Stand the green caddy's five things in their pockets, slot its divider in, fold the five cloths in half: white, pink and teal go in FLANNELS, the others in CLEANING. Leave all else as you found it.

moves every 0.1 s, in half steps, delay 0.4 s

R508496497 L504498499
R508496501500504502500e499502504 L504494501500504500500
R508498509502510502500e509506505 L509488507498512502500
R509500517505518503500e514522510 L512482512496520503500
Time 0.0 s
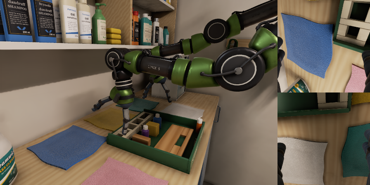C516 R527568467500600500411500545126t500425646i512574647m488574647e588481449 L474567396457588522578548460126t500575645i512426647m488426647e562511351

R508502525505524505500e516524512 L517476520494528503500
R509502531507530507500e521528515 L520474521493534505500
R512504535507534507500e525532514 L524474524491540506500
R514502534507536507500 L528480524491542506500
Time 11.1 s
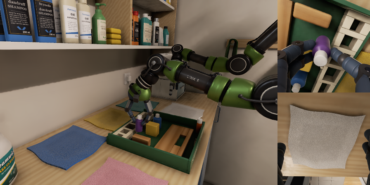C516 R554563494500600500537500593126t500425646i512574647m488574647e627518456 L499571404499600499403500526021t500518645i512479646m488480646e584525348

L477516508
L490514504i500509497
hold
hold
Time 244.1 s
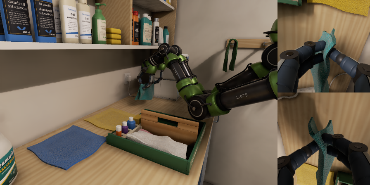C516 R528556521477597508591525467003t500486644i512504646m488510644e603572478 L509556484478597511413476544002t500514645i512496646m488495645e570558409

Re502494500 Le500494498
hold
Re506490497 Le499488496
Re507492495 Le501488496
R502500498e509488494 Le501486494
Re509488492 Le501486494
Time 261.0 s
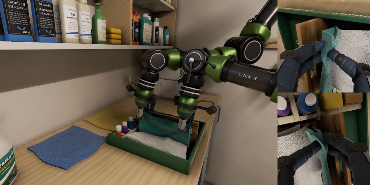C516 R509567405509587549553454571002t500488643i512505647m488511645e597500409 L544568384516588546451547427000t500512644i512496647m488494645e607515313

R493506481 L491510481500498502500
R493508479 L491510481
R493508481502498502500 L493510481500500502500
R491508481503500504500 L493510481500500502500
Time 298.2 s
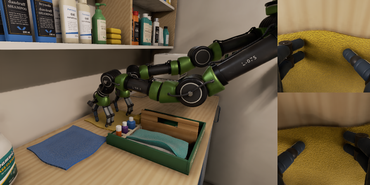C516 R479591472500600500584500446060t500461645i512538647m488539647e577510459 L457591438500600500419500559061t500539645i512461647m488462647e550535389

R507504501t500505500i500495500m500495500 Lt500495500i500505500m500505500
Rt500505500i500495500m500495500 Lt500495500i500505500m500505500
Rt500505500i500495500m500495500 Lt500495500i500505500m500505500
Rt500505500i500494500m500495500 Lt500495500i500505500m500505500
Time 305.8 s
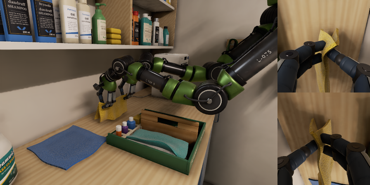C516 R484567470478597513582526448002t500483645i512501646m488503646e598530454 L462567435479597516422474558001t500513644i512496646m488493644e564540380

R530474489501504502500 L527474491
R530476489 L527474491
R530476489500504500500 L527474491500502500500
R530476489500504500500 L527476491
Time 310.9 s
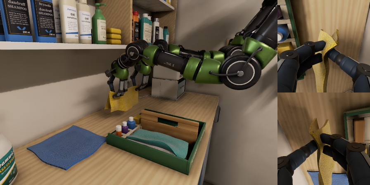C516 R500553463479597516577526442002t500483645i512501646m488503646e612507451 L475553431480597516424474559001t500513644i512496646m488494644e578514374

hold
hold
L503496501
hold
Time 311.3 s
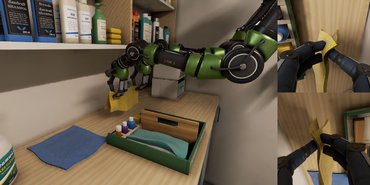C516 R500553463479597516577526442002t500483645i512501646m488503646e612503451 L475553431480597516424474559001t500513644i512496646m488493644e578510374

hold
E507499
E527495
E558489
E593483
E624477
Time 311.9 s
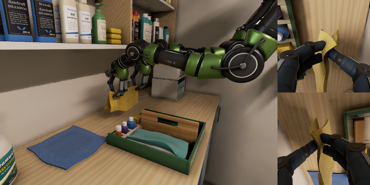C516 R500553463479597516577526442002t500483645i512501646m488503646e612503451 L475553431480597516424474559001t500513644i512496646m488494644e578510374

E645473
E655471
E653472
E639474
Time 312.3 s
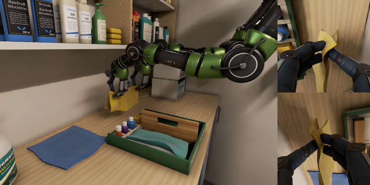C516 R500553463479597516577526442002t500483645i512501646m488503646e612503451 L475553431480597516424474559001t500513644i512496646m488494644e578510374

E614479
E580485
hold
hold
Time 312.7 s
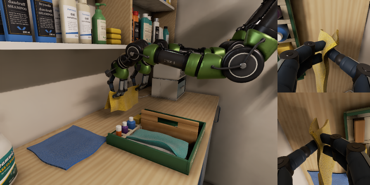C516 R500553463479597516577526442002t500483645i512501646m488503646e612503451 L475553431480597516424474559001t500513644i512496646m488494644e578510374

hold
hold
hold
hold
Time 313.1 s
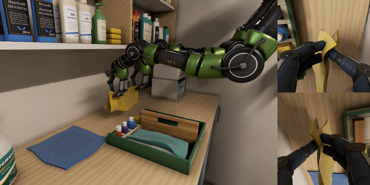C516 R500553463479597516577526442002t500483645i512501646m488503646e612503451 L475553431480597516424474559001t500513644i512496646m488494644e578510374

hold
E494502
E475507
E445514
E411523
E380531
E357537
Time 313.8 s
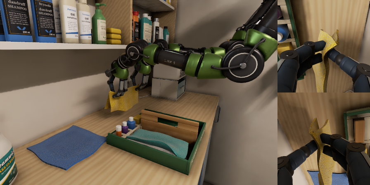C516 R500553463479597516577526442002t500483645i512501646m488503646e612503451 L475553431480597516424474559001t500513644i512496646m488494644e578510374

E345540
E346540
E359536
E383530
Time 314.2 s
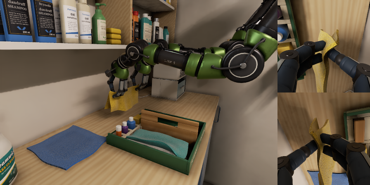C516 R500553463479597516577526442002t500483645i512501646m488503646e612503451 L475553431480597516424474559001t500513644i512496646m488494644e578510374

E416521
hold
hold
hold
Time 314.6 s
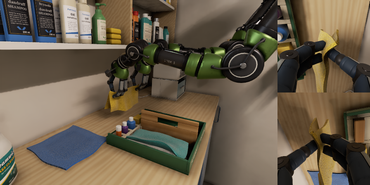C516 R500553463479597516577526442002t500483645i512501646m488503646e612503451 L475553431480597516424474559001t500513644i512496646m488494644e578510374

hold
hold
hold
hold
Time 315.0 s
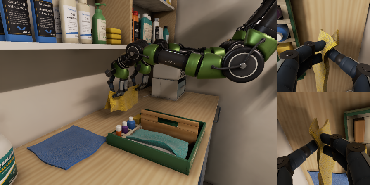C516 R500553463479597516577526442002t500483645i512501646m488503646e612503451 L475553431480597516424474559001t500513644i512496646m488494644e578510374

R514494497497506499500 L509494500497504499500
R526492494496510496500 L516490501495508498500
R541488488493516495500 L523484502493514495500
R550486484492520493500 L529482504492518493500
R557484480491526491500 L531482504491522491500
R561484479490528489500 L534484505491524491500
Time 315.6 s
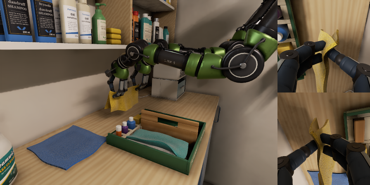C516 R501552463480597515577525441002t500483645i512501646m488503646e613504451 L475553431481597516424475560001t500513644i512496646m488494644e578510374

R561488479490530489500 L535488507491526491500
R562492476491528491500 L535490507489528492500
R560494477490530494500 L533492508490530494500
R559494475488530495500 L533494508490530494500
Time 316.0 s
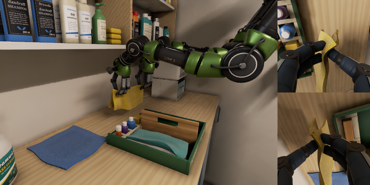C516 R509550460486598513570519431001t500483645i512501646m488504646e616505450 L480550431486598513430481569001t500513644i512495646m488494644e578510374

R557494476489530496500 L534494510489530496500
R555496475487528497500 L532494511489530496500
R548496476490526498500 L530496510490528498500
R543496479491524500500 L525496510493524499500
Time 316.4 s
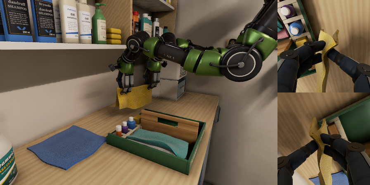C516 R520549456492599508556511418001t500484645i512501646m488504646e619507449 L486549432493599509444489582001t500512644i512495646m488493644e577509375

R534498483494520501500 L520498508494520501500
R525498487494516501500 L516498505496514500500
R516498492 L511498504
L505498502498504501500
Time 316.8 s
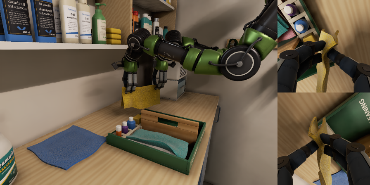C516 R527548452494600504544506410001t500484645i512501646m488504646e623509448 L490548434495600504456494590001t500512644i512495646m488494644e577509376

L503498501
L503498501
L503498501500500500500
hold
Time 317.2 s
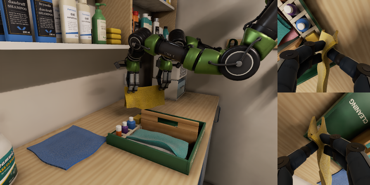C516 R531548449494600501536503407001t500484645i512501646m488504646e625510448 L493548434495600502464496593001t500512643i512495647m488494644e577509377

hold
hold
R504500503 L504498503 B500501500
R504500504 L504498504 B500502500
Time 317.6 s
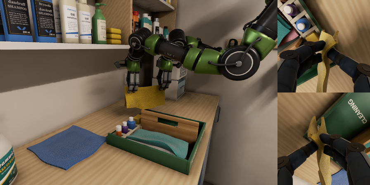C516 R531548449494600501536503407001t500484645i512501646m488504646e625510448 L493548435495600502464496593001t500512643i512495647m488494644e577509377

R506500508 L505498506 B500504500
R507498510 L506498508 B500505500
R508498512 L507498510 B500506500
R508498512 L508498512 B500506500
R512498514 L510498515 B500507500
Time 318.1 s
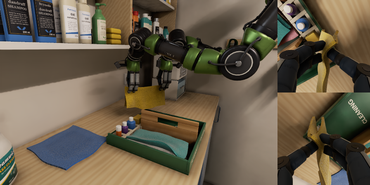C516 R531548449494600501536503407001t500484645i512501646m488504646e624510447 L493548435495600502464496593001t500512643i512495647m488494644e577509376

R513498518 L511498517 B500508500
R513498521 L514498520 B500509500
R513498522 L514498520 B500510500
R513500522 L513498522 B500511500
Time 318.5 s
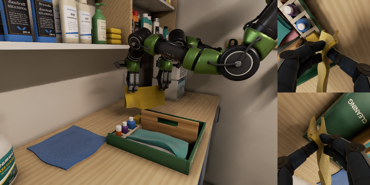C516 R531548449494600501536503407001t500484645i512501646m488504646e624511446 L492548434495600502464496593001t500512643i512495647m488494644e576509375

R516500523 L514498524 B500512500
R515498526 L515498526 B500513500
R517498530 L517498530 B500514500
R518498531 L517498530 B500514500
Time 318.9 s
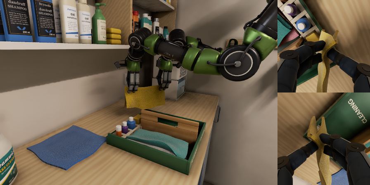C516 R531548449494600501536503407001t500484645i512501646m488504646e625512444 L493548434495600502464497593001t500512643i512495647m488494644e575509372

R520498530 L518498531 B500515500
R519498533 L519500533 B500515500
R521498534 L520498535 B500516500
R520498535 L520498535 B500516500
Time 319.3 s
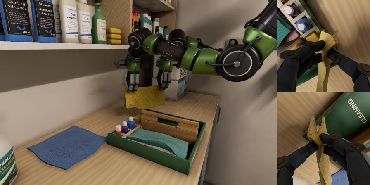C516 R531548449494600501536503407001t500484645i512501646m488504646e625513440 L492548434495600502464496593001t500512643i512495647m488494644e573509369

R521500537 L521498537 B500517500
R521498537 L520498535 B500517500
R521500538 L522498536 B500518500
R523498538 L521498537 B500518500
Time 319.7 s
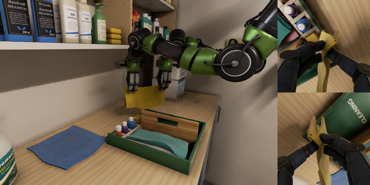C516 R531548449494600501536503407001t500484645i512501646m488504646e625514436 L492548434495600502464497593001t500512643i512495647m488494644e570508366

R521498538 L521498538 B500518500
R521498538 L521498538 B500518500
R522500540 L521498538 B500519500
R524500539 L521500538 B500519500
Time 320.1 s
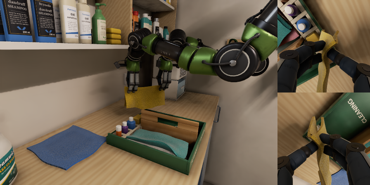C516 R531548449494600501536503407001t500484645i512501646m488504646e624515432 L492548434495600502464497593001t500512643i512495647m488494644e568508362

R523498538 L521500538 B500518500
R523498538 L521498538 B500518500
R521498538 L521496538 B500518500
R521498538 L521498538 B500518500
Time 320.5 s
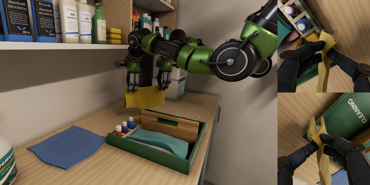C516 R531548449494600501536503407001t500484645i512501646m488504646e624516426 L492548434495600501464497593001t500512643i512495647m488493644e564507358

R521498537 L521498537 B500517500
R521498537 L521498537 B500517500
R521498537 L520498535 B500517500
R520500535 L519498533 B500517500
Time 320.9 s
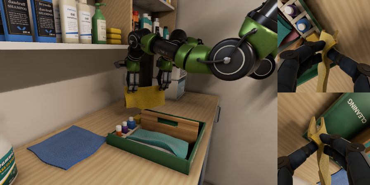C516 R531548449494600501536503407001t500484645i512501646m488504646e623516421 L492548434495600502464497593001t500512643i512495647m488493644e561505355

R521500532 L521498532 B500516500
R520498530 L520498530 B500515500
R520498530 L517498530 B500514500
R517498530 L517498530 B500514500
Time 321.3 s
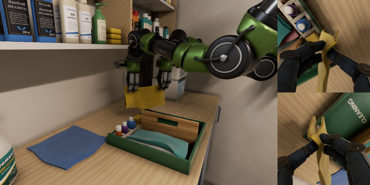C516 R531548449494600501536503407001t500484645i512501646m488504646e622517416 L492548434495600502464497593001t500512643i512495647m488493644e558504352

R516498528 L516498528 B500513500
R515498526 L515498526 B500513500
R514498524 L514498524 B500512500
R513500522 L513498522 B500511500
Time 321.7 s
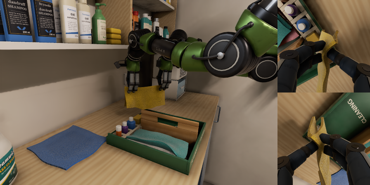C516 R531548449494600501536503407001t500484645i512501646m488504646e621517411 L492548434495600502464497593001t500512643i512495647m488493644e556503350

R514498520 L512498519 B500510500
R513498518 L511498517 B500509500
R511498517 L513500516 B500508500
R509498513 L509498513 B500506500
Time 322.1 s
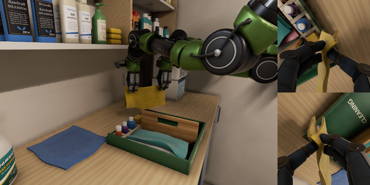C516 R531548449494600501536503407001t500484645i512501646m488504646e620517408 L492548434495600502464497593001t500512643i512495647m488494644e554501348

R508498512 L508498512 B500506500
R507498510 L507498510 B500505500
R506498508 L506498508 B500504500
R504498504 L504498504 B500503500
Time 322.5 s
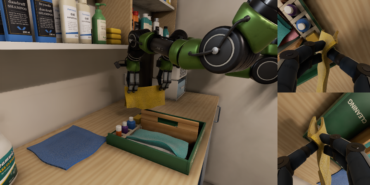C516 R531548449494600501536503407001t500484645i512501646m488504646e619517405 L493548434495600502464497593001t500512643i512495647m488494644e553500347

hold
R504498500
hold
hold
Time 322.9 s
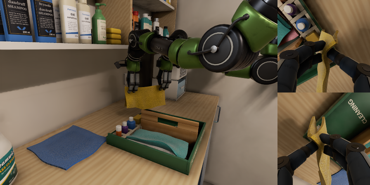C516 R531548449494600501536503407001t500484645i512501646m488504646e619518404 L493548435495600502464497593001t500512643i512495647m488494644e552499347

hold
hold
hold
hold
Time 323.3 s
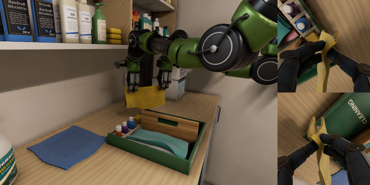C516 R531548449494600501536503407001t500484645i512501646m488504646e619518403 L493548435495600502464497593001t500512643i512495647m488493644e552499347

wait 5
R507498492500506500500 L506498499500506500500
R513498487500512500500 L509498500499510498500
R523500479498518501500 L515498504497518499500
R528500475495522503500 L520498504496522500500
R534500470492524502500 L524500504492526502500
R538500468492526502500 L529502504492528502500
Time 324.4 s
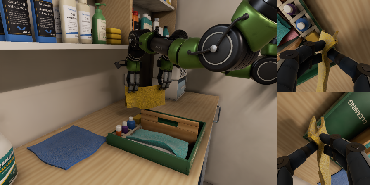C516 R532548449494600501535503406001t500484645i512500646m488504646e620518403 L493548435495600502465497594001t500512643i512495647m488494644e552499347

R538502465492528502500 L530502505490528503500
R538504463490528503500 L531504504490528503500
R537504462490528503500 L532502502491528504500
R538504461488528504500 L536504500491528504500
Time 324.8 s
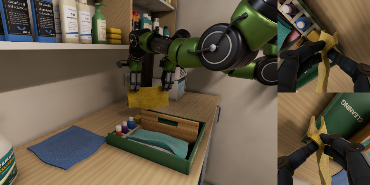C516 R537548444492600498521500402001t500484645i512500646m488504646e623518402 L497548436494600499480500598001t500512643i512495647m488494644e552499348

R538504461488528504500 L538502501491528504500
R539504458488528504500 L540504500489528505500
R538506456488528504500 L541504497489528505500t500491497
R539506453489528505500 L544506494488528508500
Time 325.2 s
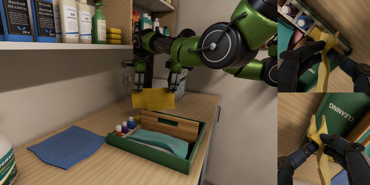C516 R543549438490599494504495400000t500484645i512500646m488504646e628519400 L502549437492599494496505600000t500512643i512495647m488494644e554498349

R539508449490528507500 L544506489489526510500
R539508445489526510500 L546508484489526510500
R538512441489526510500 L546508479490526512500
R535514440487524509500 L546512475488526513500
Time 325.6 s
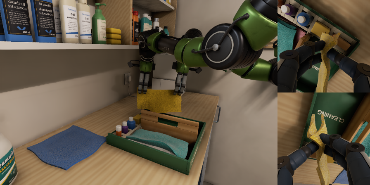C516 R548550432486599490490489401000t500485645i512500645m488504646e635519398 L508550437488599490510511599000t500512643i512495647m488494644e556499350

R528516439487524509500 L541514475487524511500
R523518439484524508500 L534516474485522510500
R513522440481522507500 L525522474482520509500
R504526445477518507500 L515528472479518508500
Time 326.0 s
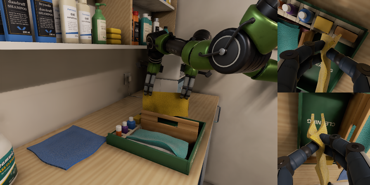C516 R554552423479597487476482405000t500485645i512500645m488504646e644519396 L515552434480597487524518595000t500511644i512495647m488494644e561502347

R497530450477514503500 L509532473479514506500
R494528456477510503500 L503530474480510505500m500505499
R494522465480508501500 L500524478484508504500
R494516474485504501500 L498520483487504504500i500511495
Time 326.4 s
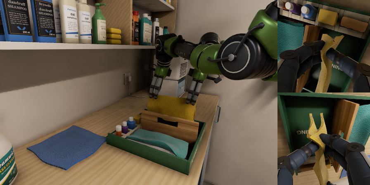C516 R557555413472594481464472411000t500485644i512500645m488504646e650518396 L520555430472594481535528589000t500511644i512495647m488494644e565504346

R496510484491502500500 L499510489492502502500t500491496m500505498
L501504493
hold
hold
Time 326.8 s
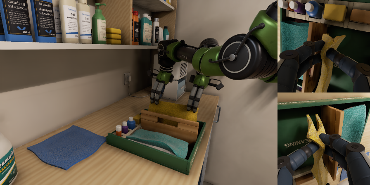C516 R556560406469591471460460418000t500485644i512500645m488504646e650518396 L521560426468591473539539583000t500511644i512495647m488494645e565504347

hold
hold
R500498496
L498498496
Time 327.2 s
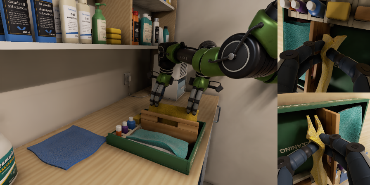C516 R556561405469590469459458419000t500485644i512500645m488504646e650518396 L520561425467590470540542582000t500511644i512494647m488494645e565503347

hold
hold
R503498496
hold
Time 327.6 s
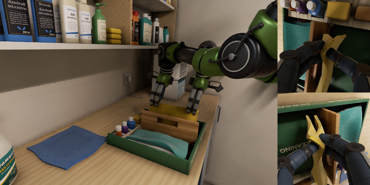C516 R556561405469590469459458419000t500485644i512500645m488504646e650518396 L520561425467590470539542582000t500511644i512494647m488494645e565503347

hold
hold
hold
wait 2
R497500495 L498502496
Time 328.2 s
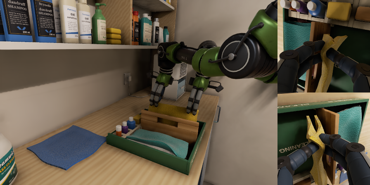C516 R556561405469590469459458419000t500485644i512500645m488504647e650518396 L520561425467590470540542582000t500511644i512494647m488494645e565503347

R496502493497500499500 L496504493498502501500
R493506490 L493506490496500502500
R492510488496500500500 L489508487496500500500
R491514487496500500500 L489512487496500500500
R492518488494500501500 L492518488496500500500
R495520489 L496520491495500503500
R497522495496500502500 L497522495
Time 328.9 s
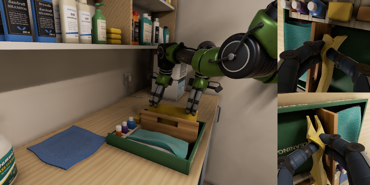C516 R554562404470590468459457419000t500485644i512500645m488504646e649518396 L519562424467589469540543581000t500511644i512494647m488494645e565503347

R501522497496500502500 L501522497
R504522503 L504522503
R508520507497500499500 L505518506
R511516513 L508516512
